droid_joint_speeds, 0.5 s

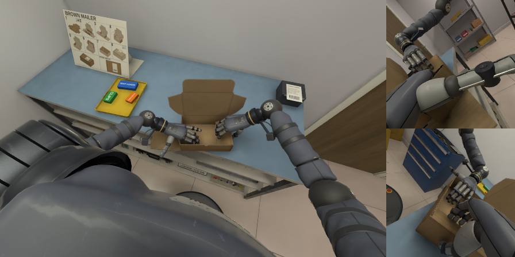R joints 43 12 -54 69 85 -81 -82, 458 29 848, -8 14 -99, -49 86 16, 49, tips 15 15 124, 21 79 125, 4 79 126, -12 79 121, -27 81 109. L joints -6 41 -18 94 104 -59 -91, 366 191 791, 9 -41 -91, -17 89 -42, 85, tips 122 -2 32, 15 -99 125, 3 -104 126, -12 -99 122, -40 -123 85. Torso joints 770. Base. Head 26 60. Camera 108 29 1465, 45 22 -87, 44 -90 0

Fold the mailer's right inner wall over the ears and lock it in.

[0.00, -0.01, -0.03, 0.00, -0.04, 0.01, 0.01, 0.53, 0.000, 0.008, 0.000, 0.000, 0.002, 0.002, 0.000, 0.000, 0.000, 0.000, -0.008, 0.000, 0.000, -0.008, 0.000, 0.00, 0.00, 0.00, 0.00, 0.00, 0.00, 0.00, 0.27, 0.000, 0.000, 0.000, 0.000, 0.000, 0.000, 0.000, 0.000, 0.000, 0.000, 0.000, 0.000, 0.000, 0.000, 0.000, 0.000, 0.000, 0.000, 0.000, 0.00, 0.00]
